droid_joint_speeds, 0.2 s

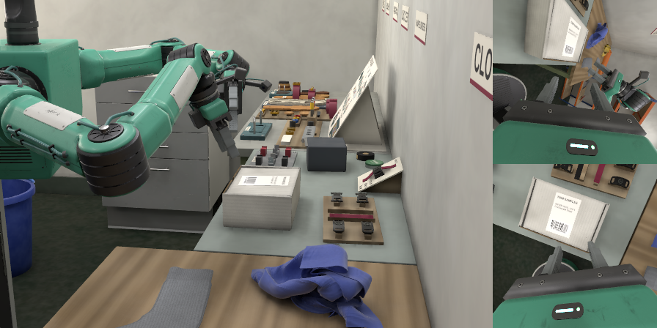R joints 81 50 -65 126 -105 94 53, 532 -183 168, 39 12 -91, 32 -95 0, 52. L joints 92 47 -90 109 -49 42 43, 548 31 195, -2 -86 -50, -1 -50 86, 65. Torso joints 522. Base. Camera 512 -1534 513, 4 96 -27, 100 -4 0

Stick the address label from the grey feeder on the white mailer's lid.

[0.03, 0.62, 0.17, 0.37, 0.22, -0.14, -0.15, 0.27, 0.06, 0.14, 0.04, 0.11, 0.03, 0.06, 0.04, 0.27, 0.002, 0.000, 0.000, 0.00]
